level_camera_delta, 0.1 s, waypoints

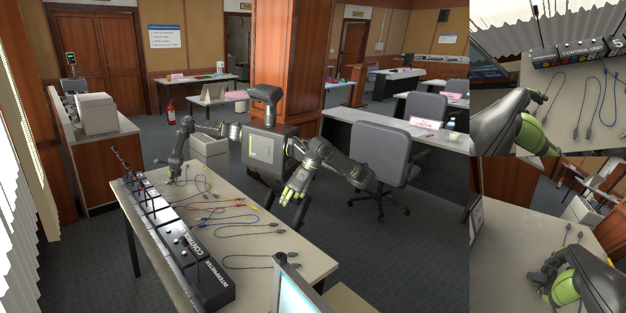R -398 826 1490, -17 99 -1, -10 0 99, 21, tips 15 28 124, 24 65 125, 6 63 125, -10 41 66, -22 39 59. L 218 563 925, -6 87 48, 60 -36 72, 96, tips 15 12 123, 23 -106 124, 6 -106 125, -10 -40 66, -21 -39 60. Base. Camera 1642, 0 40 91, 100 0 0

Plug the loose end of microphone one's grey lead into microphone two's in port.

R500500500500500500490t500505500i500494500m500494500r500500500l501500499 L500500500500499500500t500500500i499500500m500500500r500500500l500500500 B500500500
